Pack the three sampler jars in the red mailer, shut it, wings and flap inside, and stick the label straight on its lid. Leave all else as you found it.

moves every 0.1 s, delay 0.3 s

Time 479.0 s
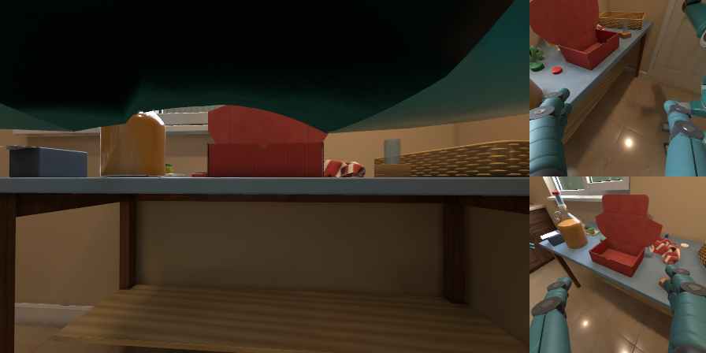C500 R545434315455541579588503548126t500425646i512574647m488574647e626458282 L418464317579549536538506408126t500575645i512426647m488426647e364495251 E487499

hold
R500499500 L500499500
R500495499e500496499 L500495500e500495499
R500491499e501491498 L500490499e501490498
R501487499e501487497 L500486499e502486497
R501484499e501484497 L500484499e502483497
R500480499e501481496 L500481500e502479497
R500477499501500500500e501478494 L500477500e502476498
R500474500e501475493 L501473500501500500500e502473499
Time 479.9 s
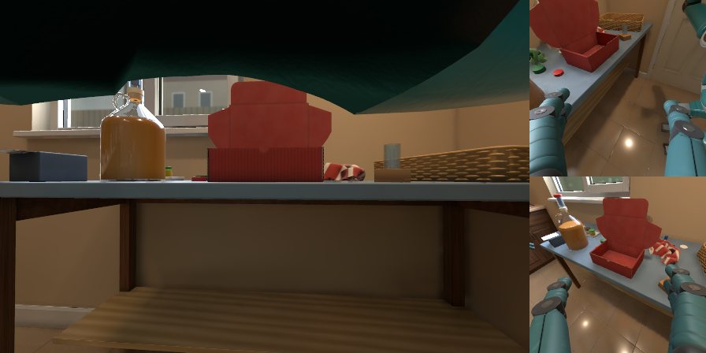C500 R545434315455541579588503548126t500425646i512574647m488574647e626458281 L418464317579549536538506408126t500575645i512426647m488426647e364494251 E487499

R500475500e501476494 L501475500e502474498
R500477500e501477494 L500477500e502476498
R500480500e501479495 L499480500e502478498
R500479500e501479496 L500479500e502478498
R500479500e501479496 L500479500e502478499
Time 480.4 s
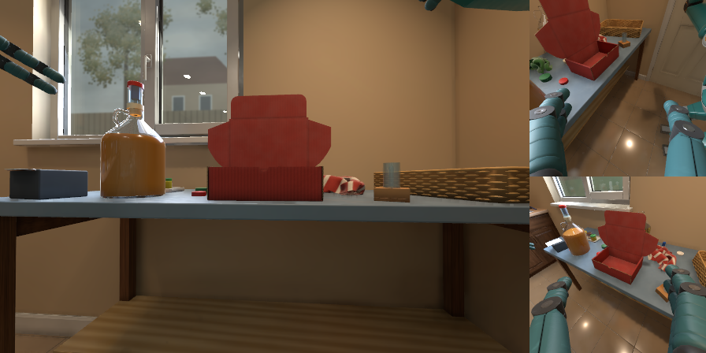C500 R545432315455541580588502548126t500425646i512574647m488574647e626457279 L419462317579549536538507408126t500575645i512426647m488426647e365492250 E487499

R500478500e501478495 L500478500e502477499
R500478500e501478495 L500478500e502477499
R500479500e501479496 L500479500e501478499
R500480500e501480496 L500480500e501479499
R500481500e501481496 L500481500e501480499
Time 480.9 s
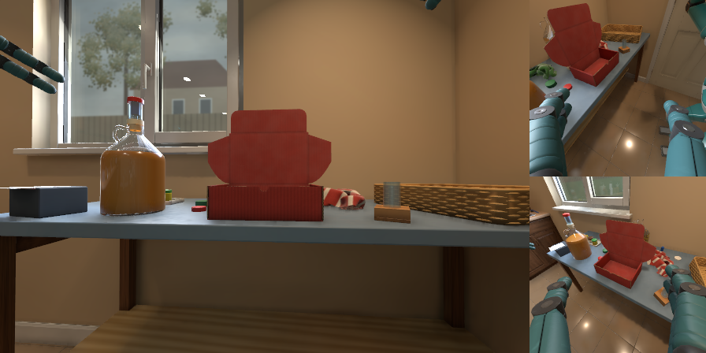C500 R545432314455541580588502548126t500425646i512574647m488574647e627457276 L418462317579549536538507408126t500575645i512426647m488426647e366491249 E487499

R500481500e501481496 L500481500e501480499
R500480500e501481496 L500480500e501480500
R500481500e501482496 L500481500e501481500
R500486500e501485498 L500486500e501484499
R500483500e501483497 L500483500e502482499
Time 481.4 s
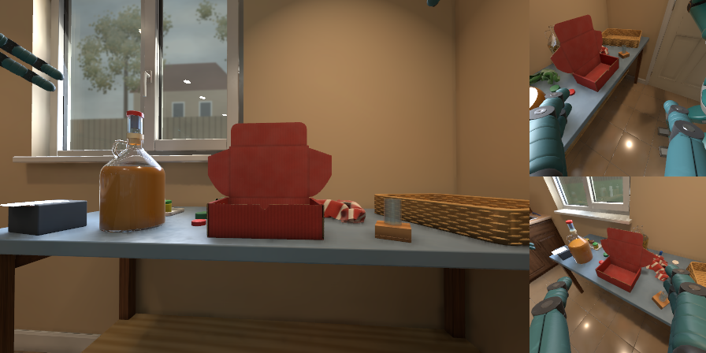C500 R545431314455541580588502548126t500425646i512574647m488574647e628456273 L419461317579549536538507408126t500575645i512426647m488426647e367490248 E487499

R500482500e502481496 L500481500e502480499
R500478499e502478494 L500477499e502477499
R500478499e501478495 L500478499e501477498
R500481499e501481496 L500481500e501479498
R500483499e502483495 L500483500e502481498
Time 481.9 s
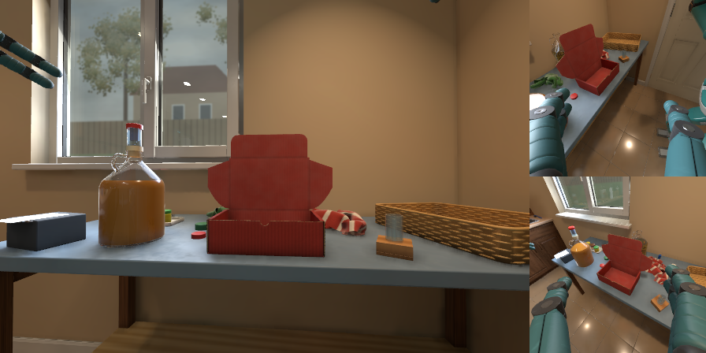C500 R545431313455541580588502548126t500425646i512574647m488574647e628455270 L419461316579549536538507408126t500575645i512426647m488426647e368490247 E487499

R501483500e502482494 L501482500e502481498
R501481499501500500500e502481494 L501481499501500500500e502480497
R500481499e502480494 L500481499e503479496
R500478499e503476491 L500478500e503475496
R500478500e503475490 L500478500e504474496
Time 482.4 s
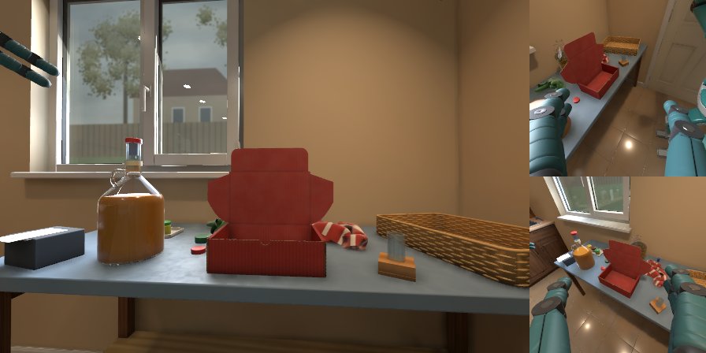C500 R545431311455541580588502548126t500425646i512574647m488574647e629455266 L419461314579549536538507408126t500575645i512426647m488426647e369489245 E487499

R500479500e503476489 L500480500e504475495
R500481499e504477488 L500481500e505476495
R500483500e504476485 L500482500e506476494
R500483501e505474482 L500483500e507475493
R500488501499500500500e505475480 L500489501499500500500e507478492
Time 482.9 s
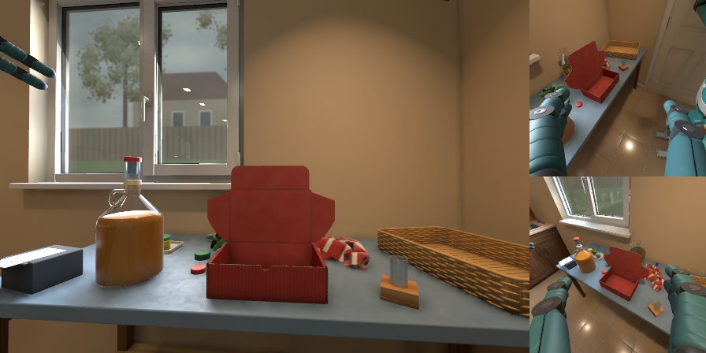C500 R546434309455540580588502548126t500425646i512574647m488574647e631456259 L420463312579549537538508408126t500575645i512426647m488426647e371490241 E487499

R500493502e504481482 L500495502e506485494
R500498503499500500500e502488488 L500499502499500500500e503492497
R499501504499500500500e500495496 L499502502499500500500
Re499499501 L499501501
R500498499
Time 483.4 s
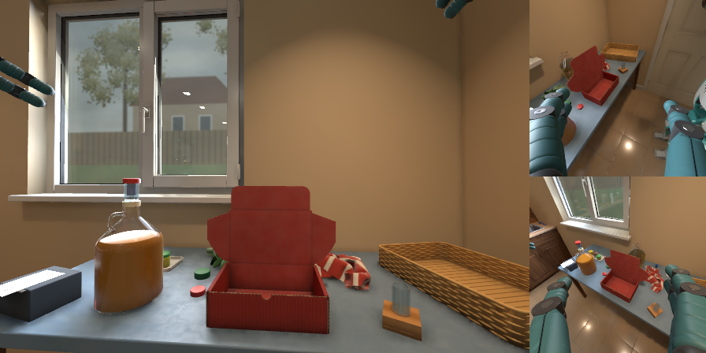C500 R546441308455540580588502548126t500425646i512574647m488574647e633457249 L420471311579549536538507408126t500575645i512426647m488426647e375493236 E487499

hold
R501499499
E502503
E516521
E539551
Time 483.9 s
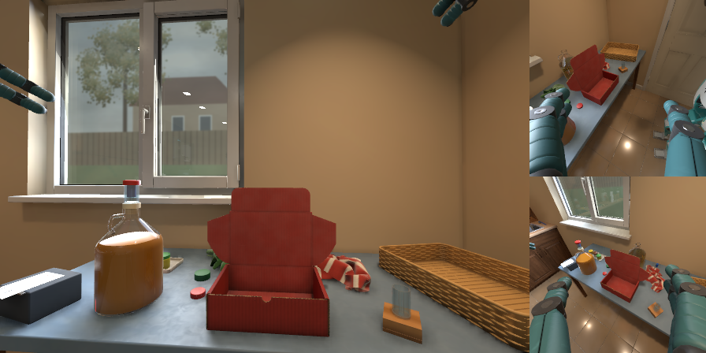C500 R546442309455541579588503548126t500425646i512574647m488574647e633457248 L420472312579549536538506408126t500575645i512426647m488426647e375494236 E487499

E563583
E577602
E577602
E560580
hold
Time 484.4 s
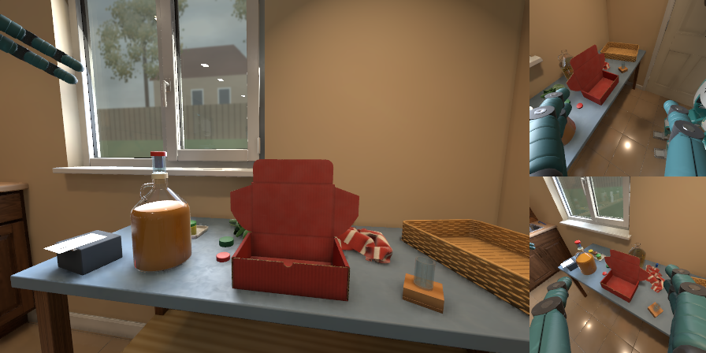C510 R556438302466541584593503536126t500425646i512574647m488574647e635453230 L431468320583549525525506403126t500575645i512426647m488426647e377489251 E495509

hold
hold
hold
hold
hold
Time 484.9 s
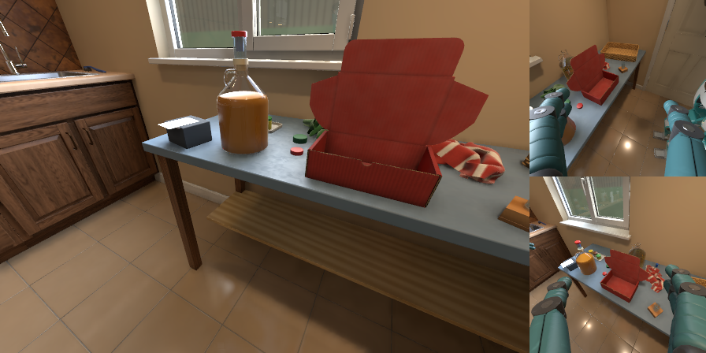C532 R576428282492541591600503508126t500425646i512574647m488574647e631444191 L462458336587549500497506400126t500575645i512426647m488426647e390480285 E512531

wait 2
B501503497
B503506492
B505510487
B507514482
B509518478
B510521474
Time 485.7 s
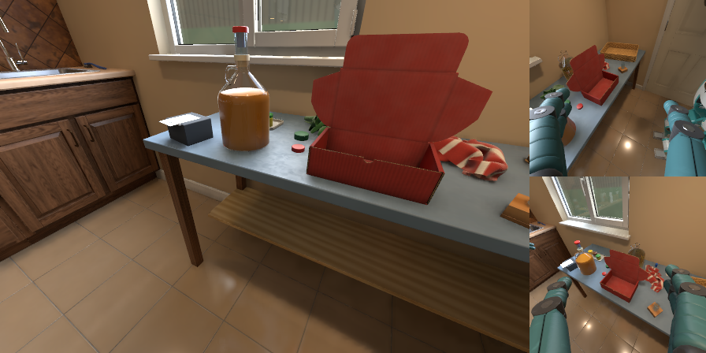C532 R576428282492541591600503507126t500425646i512574647m488574647e630444190 L462458337587549500496506400126t500575645i512426647m488426647e390480286 E512532

B512524470
B513526466
B515529462
B516531459
B518533457
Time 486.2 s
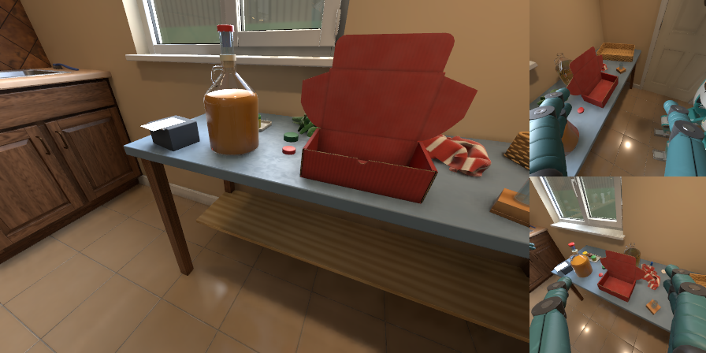C532 R576428282492541591600503507126t500425646i512574647m488574647e630444190 L462458337587549500496506400126t500575645i512426647m488426647e390480286 E512532

B518535456
B519537454
B519537452
B520538450
B520538450
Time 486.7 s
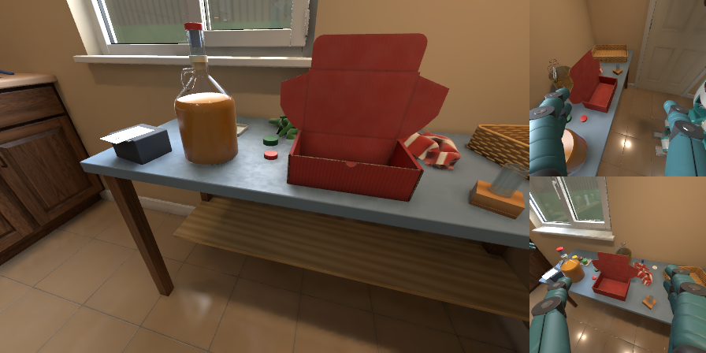C532 R576428282492541591600503507126t500425646i512574647m488574647e630444190 L462458337587549500496506400126t500575645i512426647m488426647e390480286 E512532

B520538451
B520538452
B520537452
B519536453
B518534455
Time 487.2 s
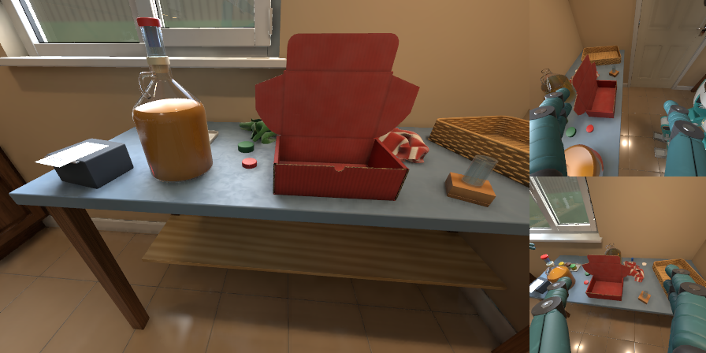C532 R576428282492541591600503507126t500425646i512574647m488574647e630444190 L462458337587549499496506400126t500575645i512426647m488426647e390480286 E512532

L501500500 B517532458
B516531461
B514529464
B513526467
B511522471
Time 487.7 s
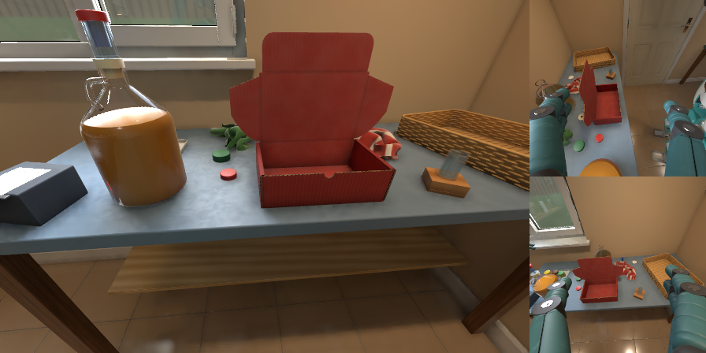C532 R576428282492541591600502507126t500425646i512574647m488574647e630444190 L462458337587549499496506400126t500575645i512426647m488426647e390480286 E512532

B510519475
B508516479
B506513484
B504509489
B503505493
